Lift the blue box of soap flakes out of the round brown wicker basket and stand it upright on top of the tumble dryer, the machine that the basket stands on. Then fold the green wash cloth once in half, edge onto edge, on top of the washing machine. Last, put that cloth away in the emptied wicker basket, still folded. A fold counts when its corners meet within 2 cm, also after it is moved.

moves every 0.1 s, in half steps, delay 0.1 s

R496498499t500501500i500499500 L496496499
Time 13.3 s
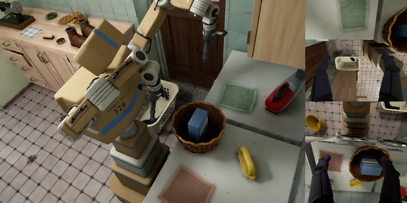C548 R471719429500600500546500589126t500426646i500574647e432643389 L539710510500600500454500411126t500575646i500426647e491641537

R503500497504508501500t500512500i500488500
R513506496509518502500e506506492
R521510494511528503500t500511499i500489499e506510486 L498498499
R523510493514532504500t500507499i500491499
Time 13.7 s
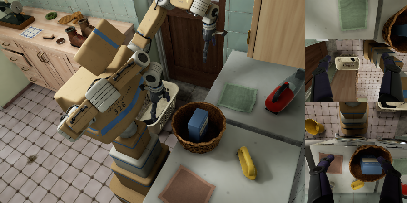C548 R473720429499600504554497584110t500437646i500563647e432644388 L539710510500600500454500411126t500575646i500426647e491641537

R523510493516534504500t500506500i500496500
R525510493518534503500t500501501
R525512493518536503500t500505502i500484501
R525512493516534504500t500501500i500498500
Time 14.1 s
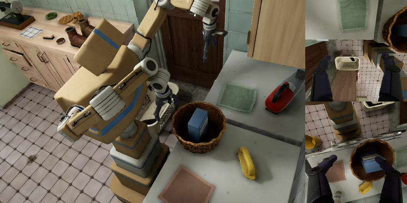C548 R479722428498599516573491568099t500442646i500557647e435648383 L539710510500600500454500411126t500575646i500426647e491641537

R526510495516534504500i500497500
R526510495515534502500t500500499i500506499
R524510495515534502500
R523512493516534504500
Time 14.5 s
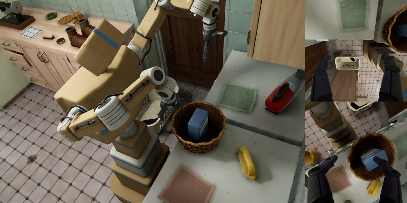C548 R485725427500596527588487547093t500444646i500553647e439655377 L539710511500600500454500411126t500575646i500426647e491641537

R523512493516534504500
R523510493516534504500
R526510495516534504500
R526510495516536504500
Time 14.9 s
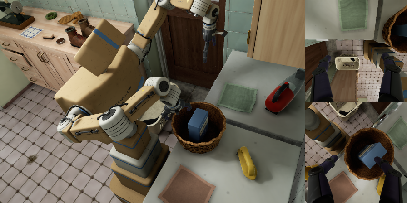C548 R491728426505593537597486522094t500444646i500555646e440661371 L539710510500600500454500411126t500575646i500426647e491641537

R523512493515534502500
R521512494515534502500
R523512493516534504500
R524510495518534503500
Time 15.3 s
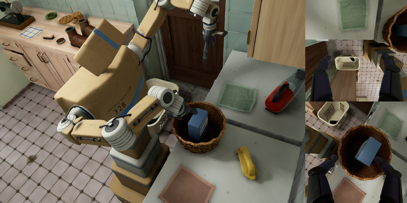C548 R497731426513589545599488495094t500444646i500555646e441669365 L539710510500600500454500411126t500575646i500426647e491641537

R524510495518534503500
R524512495516534504500
R524512495516534504500
R522512496516534504500
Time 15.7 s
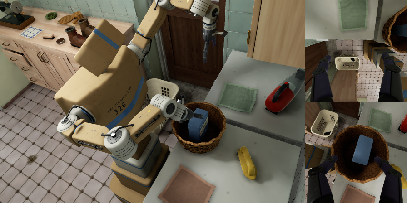C548 R503733425521584551595494470094t500444646i500555646e441676360 L539710510500600500454500411126t500575646i500426647e491641537

R520508497513532503500
R518506497511528501500e502534491
R512504497509518502500e502530493
R503502497504508501500e501516498
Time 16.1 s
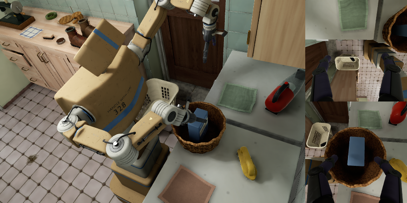C548 R508736424531579552587499450094t500444646i500555646e441683357 L539710511500600500454500411126t500575646i500426647e491641537

hold
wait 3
R496498499
R494496500
hold
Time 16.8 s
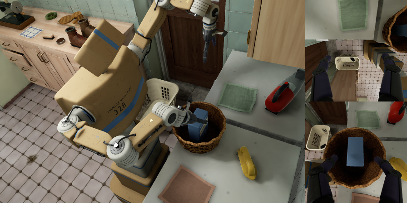C548 R508736424531579553586500449094t500444646i500555646e441685357 L539710511500600500454500411126t500575646i500426647e491641537

hold
hold
R501512510t500507500i500494500
R506526521
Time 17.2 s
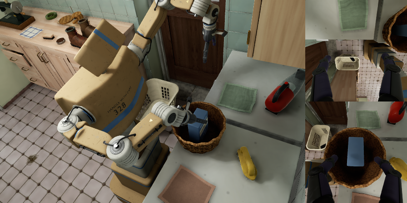C548 R508736424531579553586500449094t500444646i500555646e441685357 L539710511500600500454500411126t500575646i500426647e491641537

R510538526500498500500
R511540526t500501500i500496500
R508544521
R504546515t500496500
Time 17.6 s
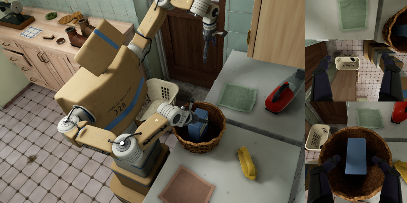C548 R511744430531579553586500450082t500451646i500549646e444689361 L539710511500600500454500411126t500575646i500426647e491641537

R501540510t500505500i500488500
R502530506t500503499i500499500
R499516502t500508500i500490500
Rt500499500i500505500
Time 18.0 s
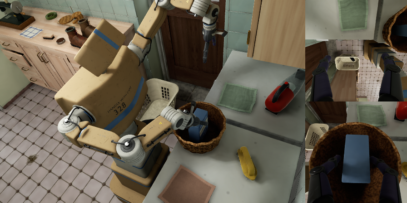C548 R512752432531579553586500450073t500453646i500543647e446694363 L539710510500600500454500411126t500575646i500426647e491641537

R496498501t500499500
hold
Rt500505500i500493500
Rt500512500i500488500
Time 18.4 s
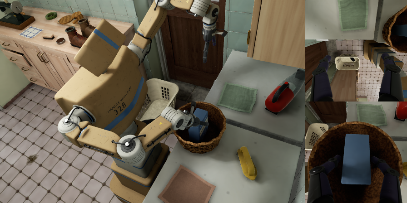C548 R512753432531579553586500449077t500453646i500546647e446695363 L539710511500600500454500411126t500575646i500426647e491641537

Rt500512500i500488500
Rt500512500i500488500
Rt500511500i500501500
Rt500505499i500490498
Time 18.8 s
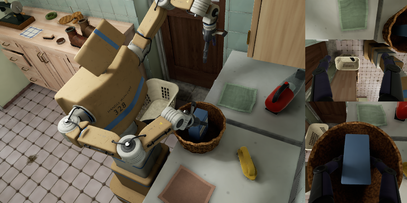C548 R512753432531579553586500449056t500464646i500537647e446695363 L539710510500600500454500411126t500575646i500426647e491641537

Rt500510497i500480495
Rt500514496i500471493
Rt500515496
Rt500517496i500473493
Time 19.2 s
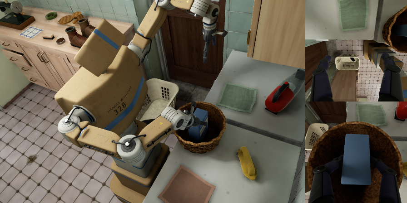C548 R512753432531579553586500449054t500465646i500536646e446695364 L539710511500600500454500411126t500575646i500426647e491641537

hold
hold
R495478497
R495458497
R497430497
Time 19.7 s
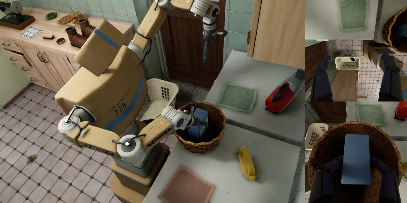C548 R512752432530580552586501449054t500465646i500536646e446695363 L540710511500600500454500411126t500575646i500426647e491641537

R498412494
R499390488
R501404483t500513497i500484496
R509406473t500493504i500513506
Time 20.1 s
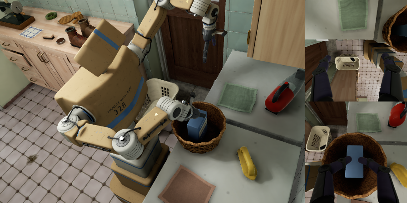C548 R513733430531579553586500449013t500481642i500511640e445685364 L539710511500600500454500411126t500575646i500426647e491641537

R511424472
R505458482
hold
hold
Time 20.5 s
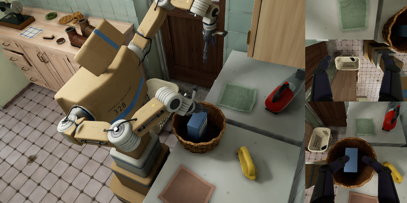C548 R515721426531579553586500449033t500474646i500524646e444675367 L539710511500600500454500411126t500575646i500426647e491641537

R494508500t500498500i500503501
R492518502t500486500i500514501
R490524503t500476500i500524500
R490524503
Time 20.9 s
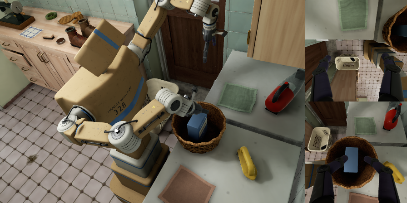C548 R514724427531579553586500450048t500467646i500531647e444677366 L539710511500600500454500411126t500575646i500426647e491641537

R490524503
R490524503
R492524502
R491526505
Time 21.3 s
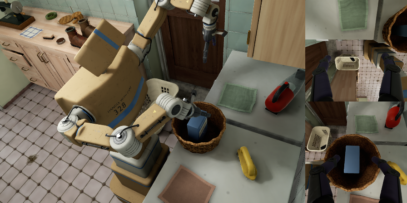C548 R513729427531579553586500449082t500450646i500549646e445681364 L539710511500600500454500411126t500575646i500426647e491641537

R490524503
R490524503
R492524502
R492524502
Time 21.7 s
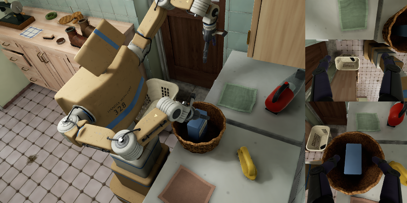C548 R512735428531579553586500449083t500450646i500549646e445685363 L539710511500600500454500411126t500575646i500426647e491641537

R492522502
R492522502
R492512502
hold
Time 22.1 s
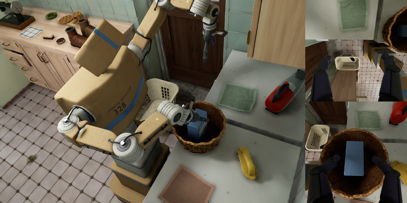C548 R512740429531579553586500449083t500450646i500549646e445689362 L539710511500600500454500411126t500575646i500426647e491641537

hold
hold
R497520503t500503500i500496500
R498540507t500508500i500489500
R498550507t500504500i500495500
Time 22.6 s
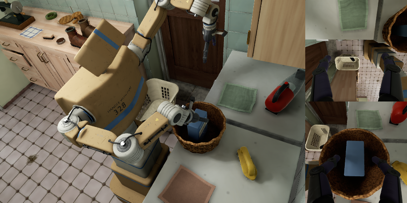C548 R511742429531579553586500449082t500450646i500549646e445690362 L539710511500600500454500411126t500575646i500426647e491641537

R498550507t500500499i500501500
R496546507t500497500
R497534505e502518506
R497518503e501506504
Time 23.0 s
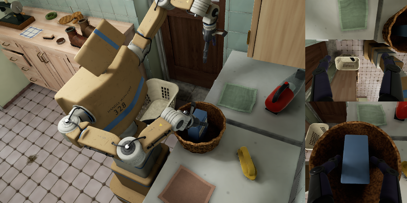C548 R512753431531579553586500450075t500453646i500545646e445697363 L539710510500600500454500411126t500575646i500426647e491641537

R496504501
hold
hold
Rt500505500i500495500
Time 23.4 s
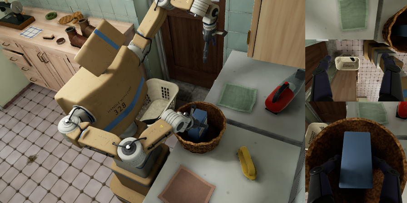C548 R512756432531579553586500449078t500452646i500546646e445698363 L539710511500600500454500411126t500575646i500426647e491641537

hold
Rt500505500i500495500
Rt500504500i500495500
Rt500504500i500495500
Rt500504500i500495500
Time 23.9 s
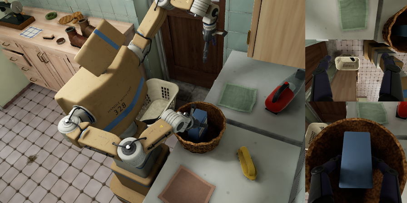C548 R512756431531579553586500449067t500458646i500541646e445698363 L539710511500600500454500411126t500575646i500426647e491641537

Rt500505500i500495500
Rt500505500i500495500
Rt500505500i500500501
Rt500504499i500494499
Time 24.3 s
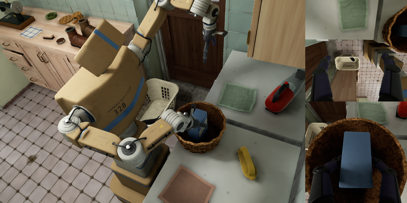C548 R512756431531579553586500449058t500463646i500537647e445698363 L539710511500600500454500411126t500575646i500426647e491641537

Rt500513497i500479496
Rt500522494i500465490
Rt500525493i500463488
Rt500526492i500462487
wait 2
R498486499
R498476499
R498462499
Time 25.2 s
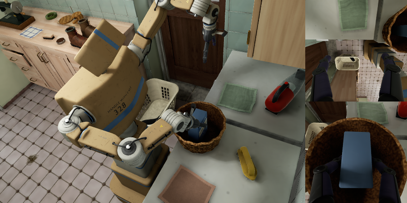C548 R512756432531579553586500450054t500465646i500535647e445698363 L539710511500600500454500411126t500575646i500426647e491641537

R496450501501498498500
R494448500
R493446498
R495458497
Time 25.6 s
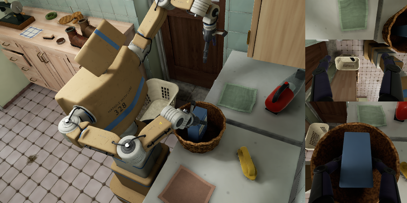C548 R512750432530579553587500450054t500465646i500535647e446694363 L539710510500600500454500411126t500575646i500426647e491641537

hold
hold
hold
R497478497t500529491i500458484
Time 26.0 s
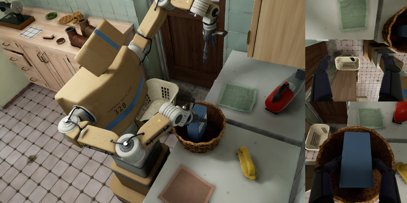C548 R512746431530579553587500450054t500465646i500535647e445692363 L539710511500600500454500411126t500575646i500426647e491641537

R497464497t500531490i500455481
R496450495i500454481
R496442493t500532489
R499434488
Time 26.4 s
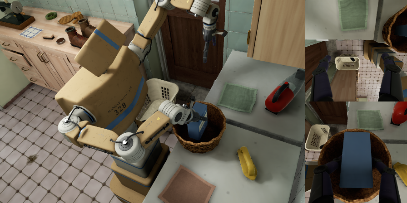C548 R512741431531579553587500450053t500465646i500535647e445689363 L539710511500600500454500411126t500575646i500426647e491641537

R503424482
R507416473
R509412466
R513412457502504499500
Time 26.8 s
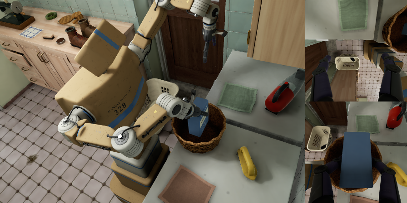C548 R514728428530579553587500450053t500465646i500535647e445681365 L539710510500600500454500411126t500575646i500426647e491641537

R517420450502510499500
R521444436499520498500e490460507
R525466426499528498500e491478496
R529482419500534500500e492490492
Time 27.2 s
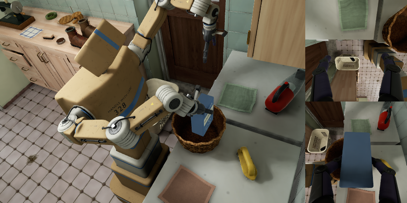C548 R518714418534579551583500444053t500465646i500535647e443671367 L539710511500600500454500411126t500575646i500426647e491641537

R531488419500534500500e495494497
R531492419499532498500e498496501
R530496421499532498500e502500506
R526508428500528500500e504506507
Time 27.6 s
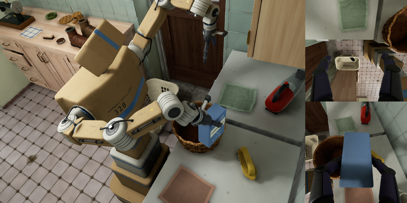C548 R527713401545579542568500426053t500465646i500535647e442670365 L539710510500600500454500411126t500575646i500426647e491641537

R522522438500524500500e507518504
R512548455499514498500e510536493
R505568474498506499500e508552483
R497578488
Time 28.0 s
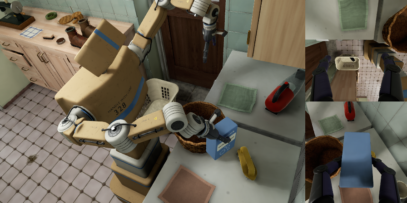C548 R533720388552579534554500416053t500466646i500535647e443674364 L539710511500600500454500411126t500575646i500426647e491641538

R494576493
R491576498
R491572498
R492562500
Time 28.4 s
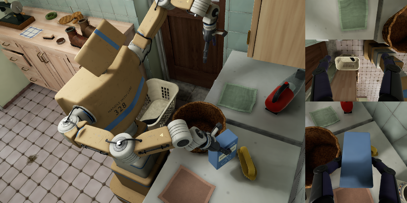C548 R534738386552579533554500416053t500466646i500535647e443686359 L539710510500600500454500411126t500575646i500426647e491641538

R491554498
R494540500
R494530500
R492518500
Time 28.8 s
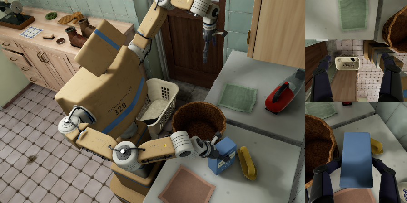C548 R534752386552579533554500416053t500466646i500535647e443695358 L539710510500600500454500411126t500575646i500426647e491641538

R492510500
hold
hold
hold
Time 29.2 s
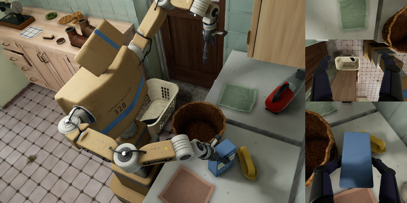C548 R533756386552579533554500416053t500465646i500535647e442698357 L539710511500600500454500411126t500575646i500426647e491641538

hold
R496502501t500516496i500475493
R496504501t500501500i500499500
Rt500498500i500502500
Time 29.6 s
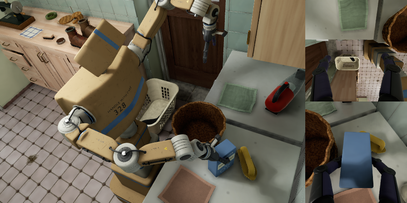C548 R534756386552579533554500416054t500465646i500535647e442698358 L539710510500600500454500411126t500575646i500426647e491641537

Rt500496500i500504500
Rt500490500i500510500
R493498498t500487500i500512500
R486480496t500491500i500508500
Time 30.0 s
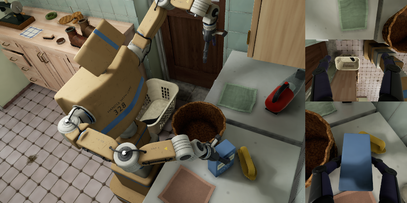C548 R534757386552579533554499416063t500460646i500540647e443698358 L539710511500600500454500411126t500575646i500426647e491641537

R480458489t500497500i500503500
R470438483500502500500t500501500
R461430473501504502500
R444440457501506502500
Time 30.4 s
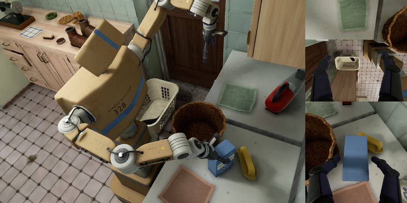C548 R531749384552579533553499416079t500452646i500547647e440695354 L539710510500600500454500411126t500575646i500426647e491641537

R432462442500508500500
R425476432502512499500
R424484428502512501500
R426488429501512502500e441518452
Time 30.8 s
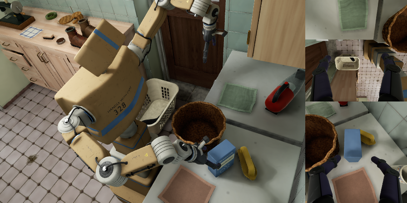C548 R519740373555578529548499412078t500452646i500547647e429694341 L539710510500600500454500411126t500575646i500426647e491641537

R430488437501512502500e447536465
R439490446501510502500e458538476
R453492457501508502500e473530487
R473496477
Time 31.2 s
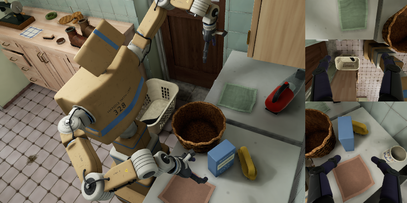C548 R505738359557578525540500408078t500452646i500547647e417700332 L539710510500600500454500411126t500575646i500426647e491641537

R490498493
R498498501500500500500
R499498502
hold
